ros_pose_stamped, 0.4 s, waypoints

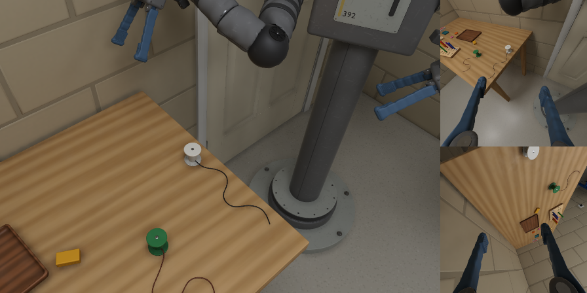R 462 -553 312, 59 -19 -78, 56 80 23, 124. L 394 74 290, 15 -74 -66, -96 4 -27, 124. Camera 1180 -78 915, -62 -19 -76, -33 94 4
right_pose: {position: {x: 0.4616, y: -0.5531, z: 0.3116}, orientation: {x: 0.319, y: 0.888, z: 0.013, w: 0.330}}
right_gripper: {position: 0.1240}
left_pose: {position: {x: 0.3940, y: 0.0741, z: 0.2899}, orientation: {x: 0.588, y: -0.694, z: 0.365, w: 0.198}}
left_gripper: {position: 0.1240}

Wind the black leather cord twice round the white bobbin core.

right_pose: {position: {x: 0.4988, y: -0.5376, z: 0.3358}, orientation: {x: -0.022, y: 0.947, z: -0.250, w: 0.202}}
left_pose: {position: {x: 0.3941, y: 0.0742, z: 0.2898}, orientation: {x: 0.588, y: -0.694, z: 0.365, w: 0.198}}
